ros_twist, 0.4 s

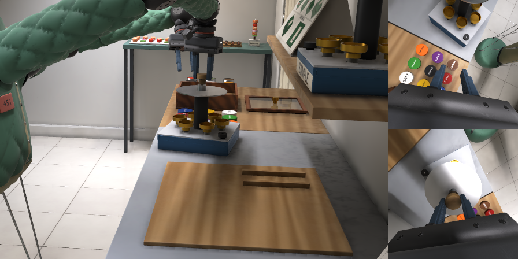R 642 328 222, 0 0 -100, -93 36 0, 34. L 571 599 198, 12 -47 -88, -97 -25 1, 37. Base. Camera 712 -1442 547, -5 96 -27, 100 6 3

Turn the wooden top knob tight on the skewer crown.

right_twist: {linear: {x: -0.001, y: -0.001, z: 0.000}, angular: {x: -0.01, y: 0.00, z: -1.94}}
right_gripper: {position: 0.023}
left_twist: {linear: {x: 0.000, y: 0.000, z: 0.000}, angular: {x: 0.00, y: 0.00, z: 0.00}}
left_gripper: {position: 0.037}
cmd_vel: {linear: {x: 0.000, y: 0.000}, angular: {z: 0.000}}
